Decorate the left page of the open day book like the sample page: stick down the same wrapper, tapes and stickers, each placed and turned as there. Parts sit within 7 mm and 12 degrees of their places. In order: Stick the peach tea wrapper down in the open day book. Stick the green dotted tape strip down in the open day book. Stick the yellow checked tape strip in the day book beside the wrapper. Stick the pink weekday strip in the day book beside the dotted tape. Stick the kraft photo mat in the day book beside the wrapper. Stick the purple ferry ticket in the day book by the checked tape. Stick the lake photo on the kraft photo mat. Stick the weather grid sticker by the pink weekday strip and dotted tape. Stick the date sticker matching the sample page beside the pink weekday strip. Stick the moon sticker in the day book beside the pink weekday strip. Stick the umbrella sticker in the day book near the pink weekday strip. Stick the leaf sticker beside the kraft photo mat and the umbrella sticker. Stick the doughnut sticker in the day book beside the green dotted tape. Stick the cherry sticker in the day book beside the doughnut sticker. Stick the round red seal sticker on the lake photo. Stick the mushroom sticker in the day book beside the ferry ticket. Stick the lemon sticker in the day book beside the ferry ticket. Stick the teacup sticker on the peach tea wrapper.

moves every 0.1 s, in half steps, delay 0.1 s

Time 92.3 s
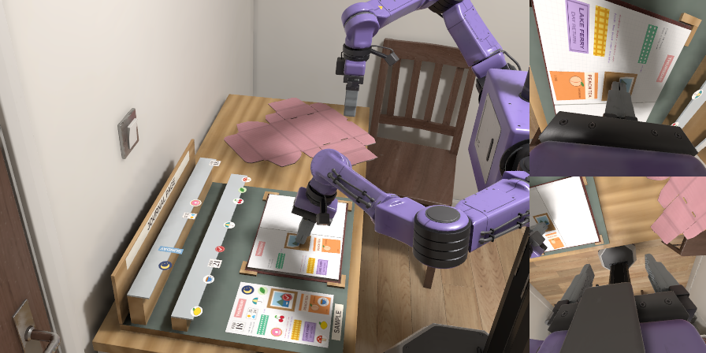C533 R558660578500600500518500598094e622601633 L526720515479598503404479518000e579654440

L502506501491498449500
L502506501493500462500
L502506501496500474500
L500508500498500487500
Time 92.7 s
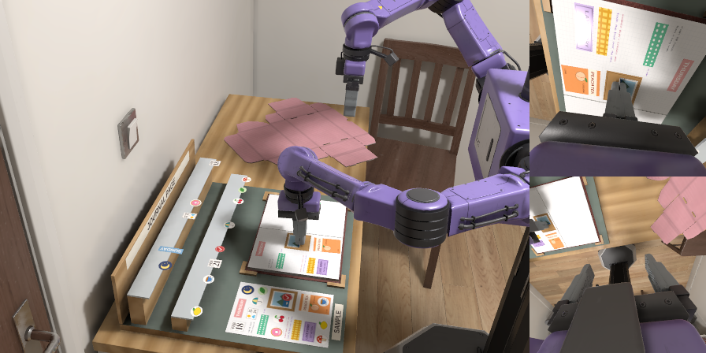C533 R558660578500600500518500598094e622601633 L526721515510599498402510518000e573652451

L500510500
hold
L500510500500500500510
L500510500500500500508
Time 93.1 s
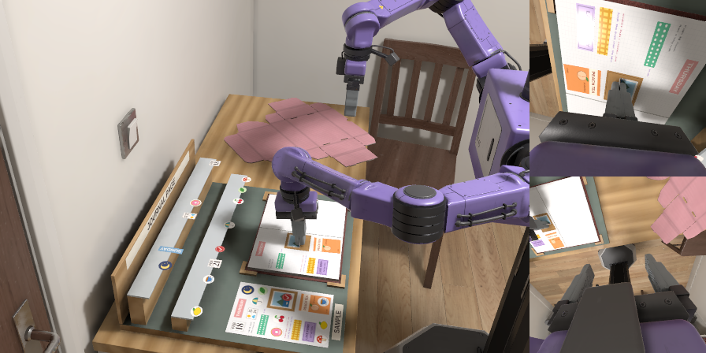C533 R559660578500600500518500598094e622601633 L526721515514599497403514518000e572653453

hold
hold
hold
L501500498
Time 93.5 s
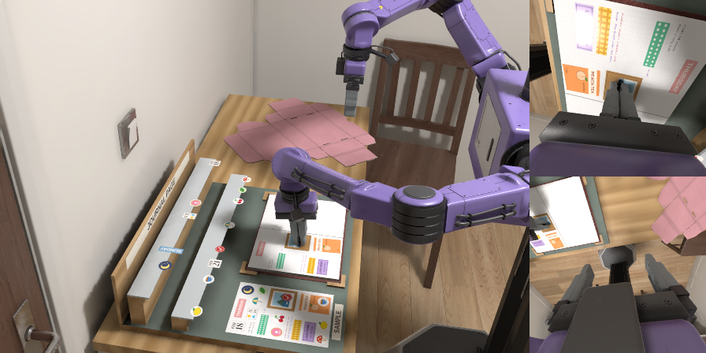C533 R558660578500600500518500598094e622601633 L526721515514599497403514518007e572653453

L501490498
L503484499499500504500
L504480499500500508510
L515486498501500511500
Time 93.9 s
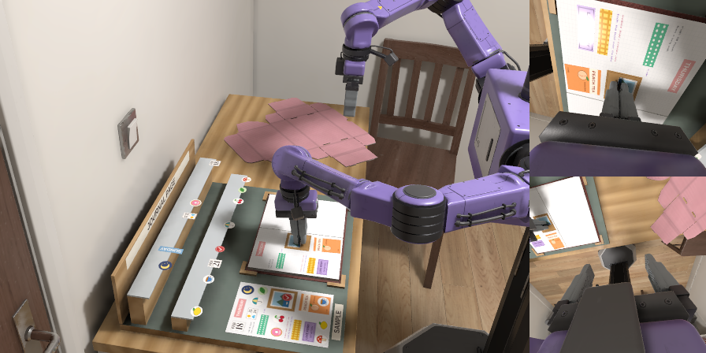C533 R558661578500600500518500598094e622601633 L526720515513599497403513518006e572652453

L522494496503500511500
L529506494
L529514494e510516476
L520516496
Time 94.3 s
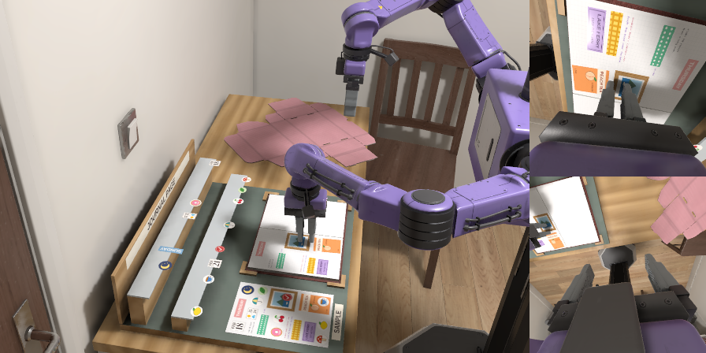C533 R558660578500600500518500598094e622601633 L530719514507600498402507518016e574651448

L509512499
L502512501
L500512500
L500510500
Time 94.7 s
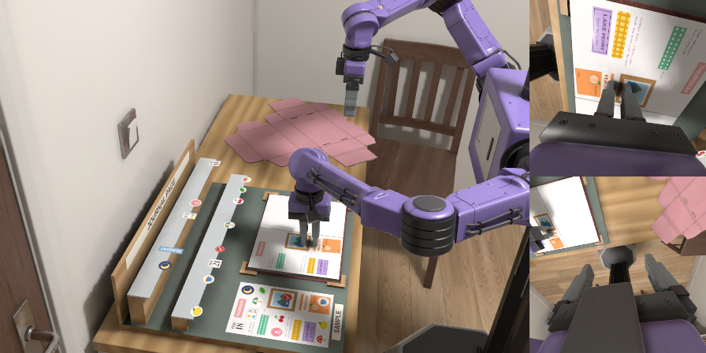C533 R558660578500600500518500598094e622601633 L532721514507600498402507518016e575654446

L500506500
L500496500
L497486501
L486488504
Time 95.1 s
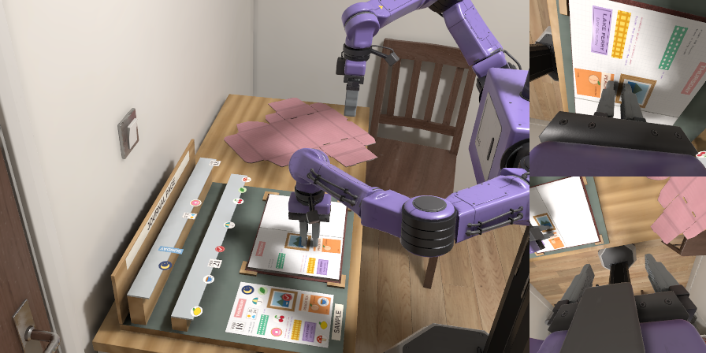C533 R558660578500600500518500598094e622601633 L532721514507600498402507518016e575654447

L475494505
L478504504
L487508502
L496512501
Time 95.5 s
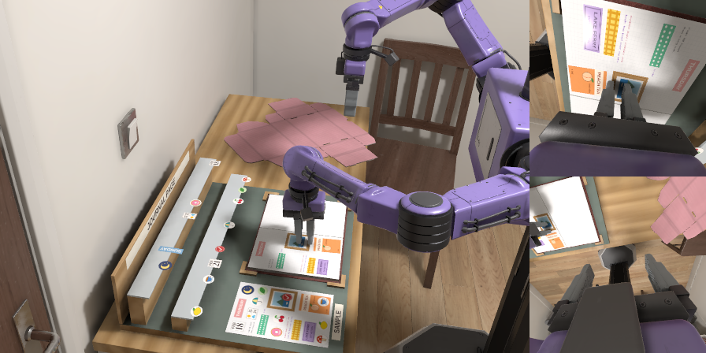C533 R558660578500600500518500598094e622601633 L529720515508600498402508518016e574653449

L498512499
L500510500
L500506500
L500496500
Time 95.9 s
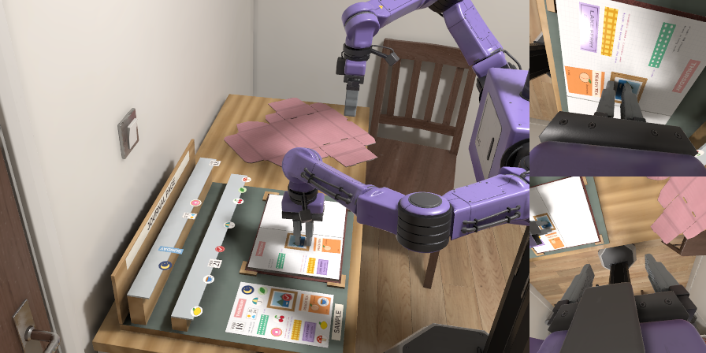C533 R559660578500600500518500598094e622601633 L528721515507600498402507518016e574654449

L498486499
L487488502
L475494505
L480504504
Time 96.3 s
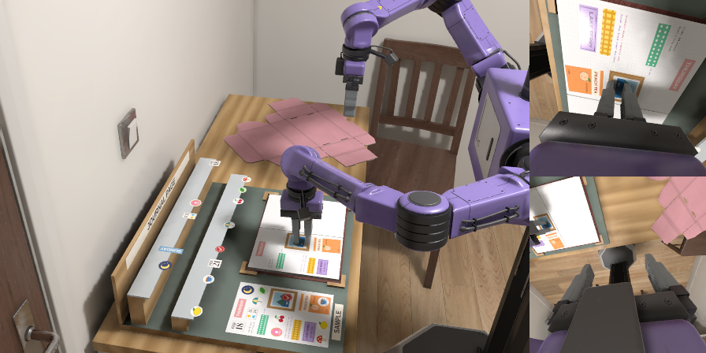C533 R558660578500600500518500598094e622601633 L527720515507600498402508518016e574653449

L489508503
L497512501
L500512500
L501510498
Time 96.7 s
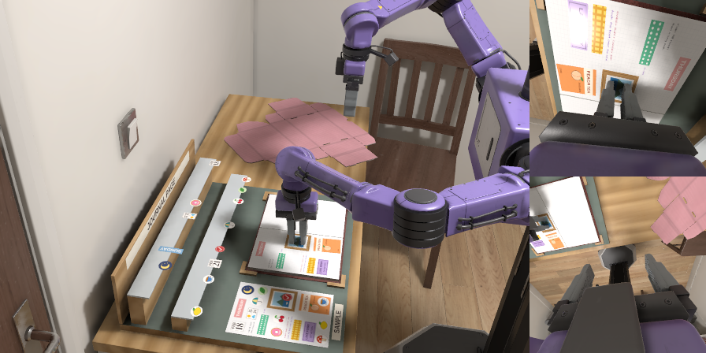C533 R558660578500600500518500598094e622601633 L525721516507600498402508518016e573653452

L501506498
L501496498
L501486498
L500484500
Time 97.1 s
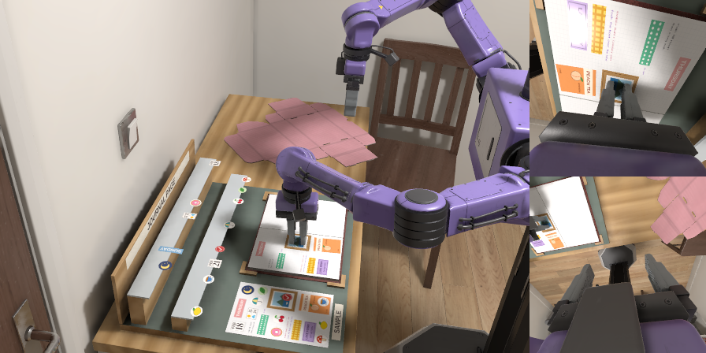C533 R558660578500600500518500598094e622601633 L525721516507600498402507518016e573654452

hold
L502494501
hold
hold
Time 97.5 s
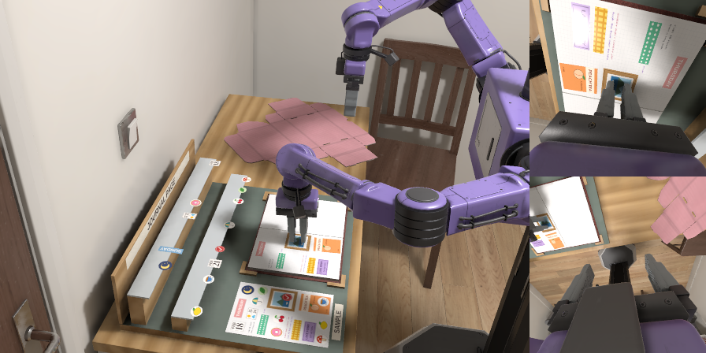C533 R558660578500600500518500598094e622601633 L525719516507600498402507518016e573653452

L490472499502500513503
L477444499506500529500
L452424500508500547500
L430426497511500558500
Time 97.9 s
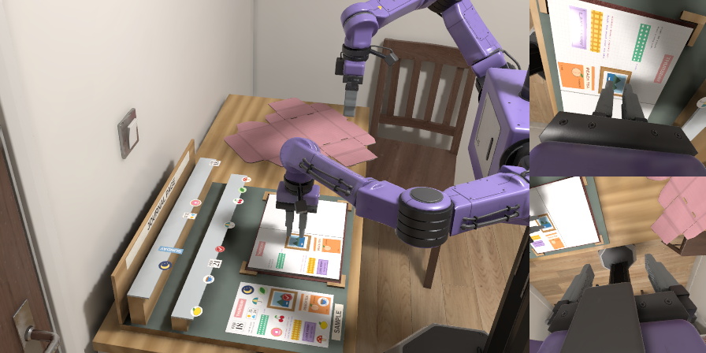C533 R558661578500600500518500598094e622601633 L522713515497600500402497518019e574651449

L407438496513500565500
L395450494512500569500
L388464496512500569500
L385474498512500569500
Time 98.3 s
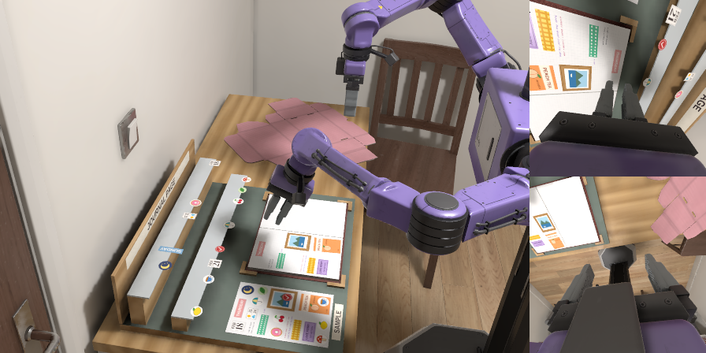C533 R558660578500600500518500598094e622601633 L506703515459591507411458517019e577649443

L384484497514500569500
L381492499513500571500
L380502500513500571500
L386510504512502569500
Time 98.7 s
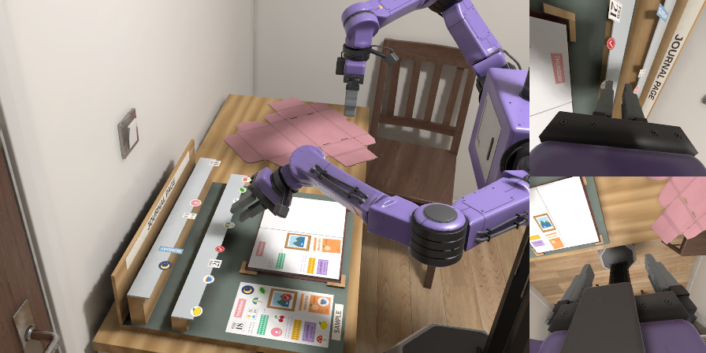C533 R558660578500600500518500598094e622601633 L485700514425565513436424512019e578654441

L404520506509502551500
L422524507504502533500
L439520508503500518500
L451516508
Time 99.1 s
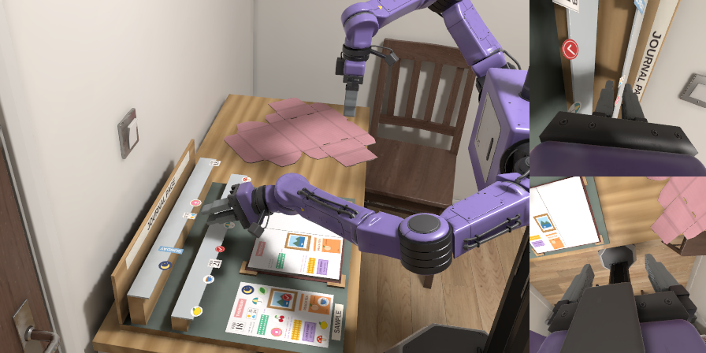C533 R558660578500600500518500598094e622601633 L468702515410540516461408508019e576664447

L465508506
L476502503
L487498502
hold
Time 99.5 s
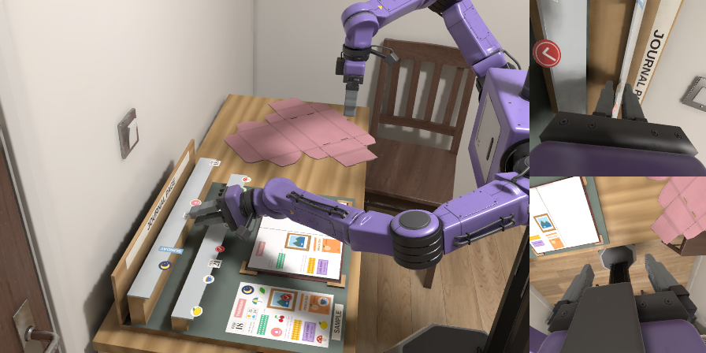C533 R558660578500600500518500598094e622601633 L461704516409538516463407507019e574666452

hold
hold
L502500501500500500481
hold
hold
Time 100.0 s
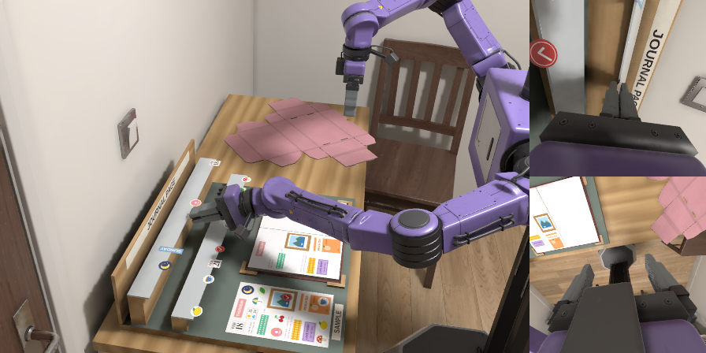C533 R558660578500600500518500598094e622601633 L461704516409538516463407507001e573666453

hold
L500506500
L500496500
L504486499499502496500
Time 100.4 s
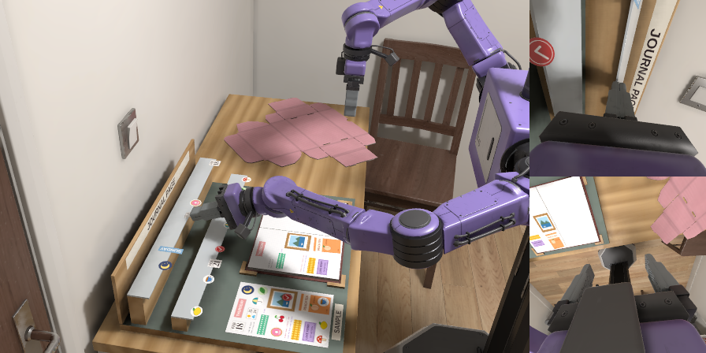C533 R558660578500600500518500598094e622601633 L461702516408537516464407507000e573666453

L525478495498508493500
L545476489499518491500
L562486484496536486500
L566496483493550483500
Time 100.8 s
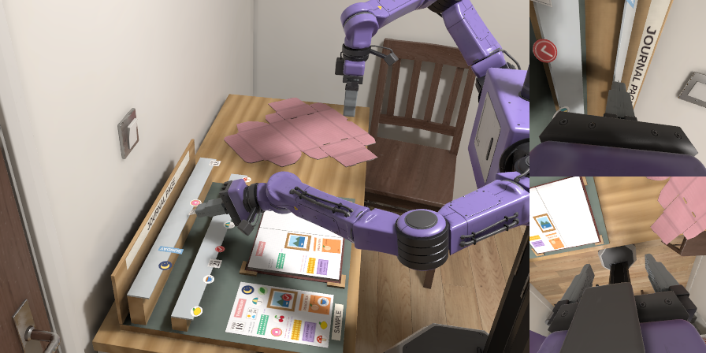C533 R558661578500600500518500598094e622601633 L466699516411541522461409511000e575663448

L559502485491556481500
L552504487493554483500e526454456
L548506488493550483500e521472467
L548508486490548484500
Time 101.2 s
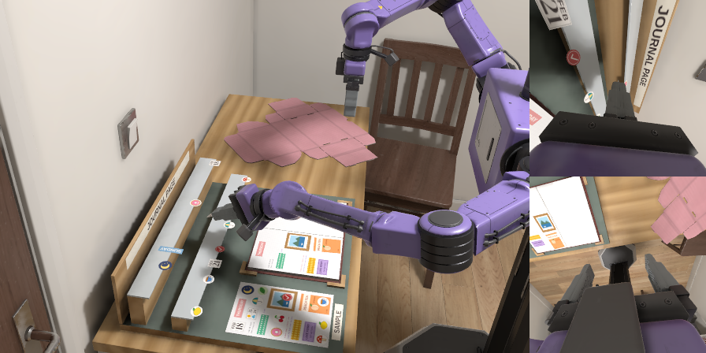C533 R558660578500600500518500598094e622601633 L476700513428551546457414529000e581655438

L550508486488552486500
L556510488486556485500
L560514487484562484500
L565518487481566486500
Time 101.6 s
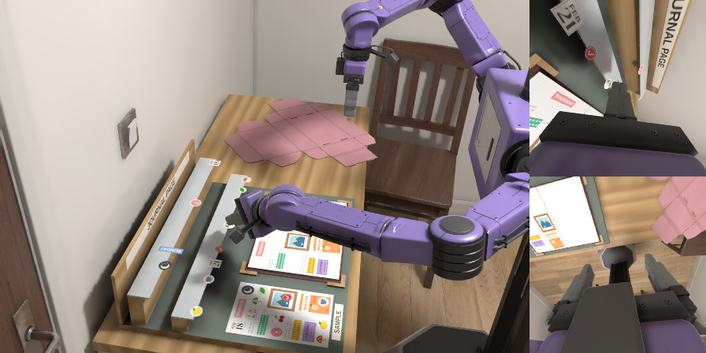C533 R558660578500600500518500598094e622601633 L486701510450561561462421548000e584655433

L565520487481568488500
L565524487478568491500
L563528486477568493500
L559532485476568495500
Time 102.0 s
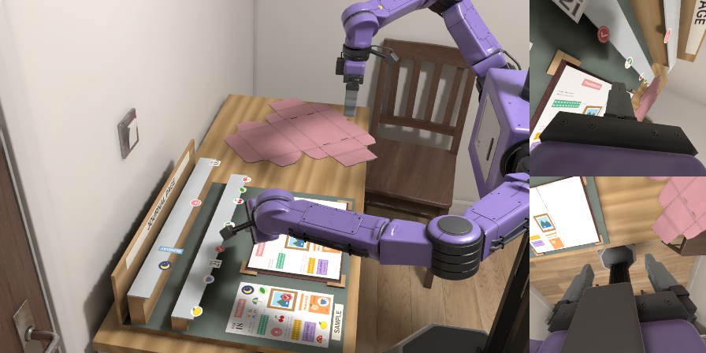C533 R558660578500600500518500598094e622601633 L497705508481572567481431569000e583655434

L557538486476568497500
L546540487478558497500
L532538491484542499500
L518528495492522500500
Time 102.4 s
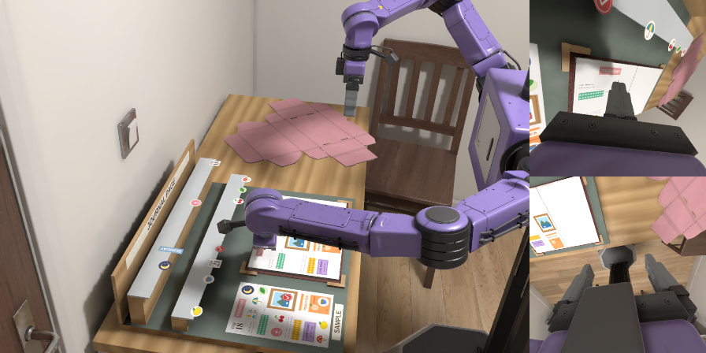C533 R558660578500600500518500598094e622601633 L506712505507581559509441580000e579654439

L509514499496510499500
hold
L500500500
hold
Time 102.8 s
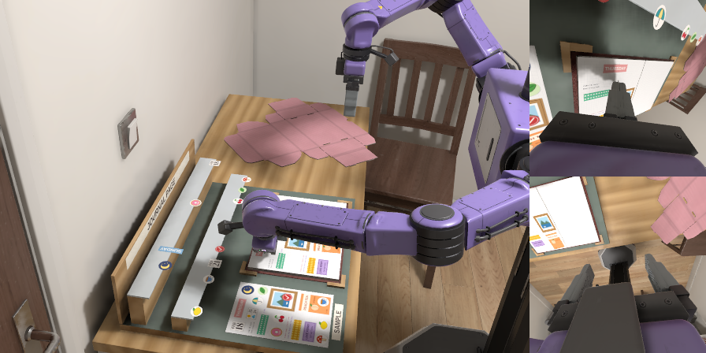C533 R558660578500600500518500598094e622601633 L508714505511582556514443581000e578654442

hold
L500506500
L501512498
L499518496489500503500
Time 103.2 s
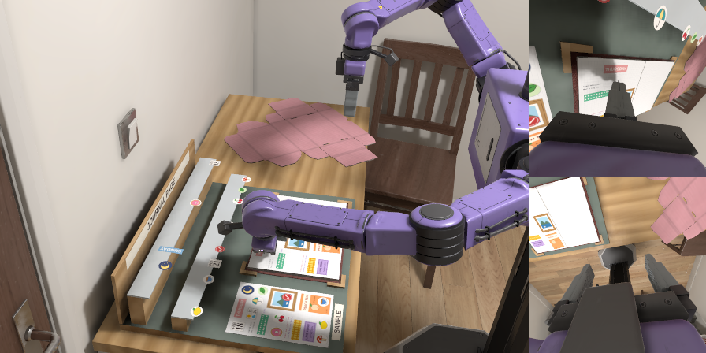C533 R558660578500600500518500598094e622601633 L508715505511582556514443581000e578655442

L498518493473500506510
L498514493458500508507
L499512491451500510500
L499510491451500510500
